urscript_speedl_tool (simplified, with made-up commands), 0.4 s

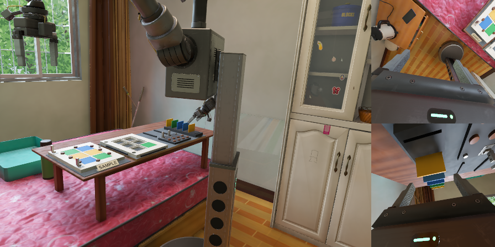R 80 431 1874, -56 71 44, -62 0 -79, 98. L -450 25 810, 0 100 0, 29 0 96, 110. Base. Camera 1337, 1 24 97, 100 -5 0

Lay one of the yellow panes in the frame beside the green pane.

right: speedl(in_tool([0.011, -0.004, 0.007, 0.00, -0.01, 0.02]), a=5)
right: rq_move(28)
left: speedl(in_tool([0.000, 0.000, 0.000, 0.00, 0.00, 0.00]), a=5)
left: rq_move(0)
set_base([0.000, 0.000, 0.000])
